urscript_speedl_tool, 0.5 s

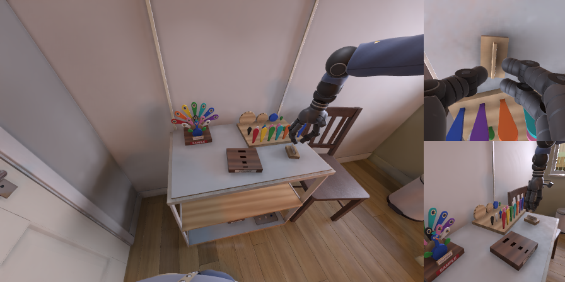R 439 464 543, -4 100 0, -99 -4 12, 16, tips 0 -20 177, 15 19 178, -15 19 178. Base. Camera 1335, 0 66 75, 100 1 0

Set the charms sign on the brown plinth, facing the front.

speedl(in_tool([0.000, 0.000, 0.008, 0.00, 0.00, 0.00]), a=5)
rq_move(227)
set_thumb([0.000, 0.000, 0.000])
set_index([0.000, 0.000, 0.000])
set_middle([0.000, 0.000, 0.000])
set_base([0.000, 0.000, 0.000])
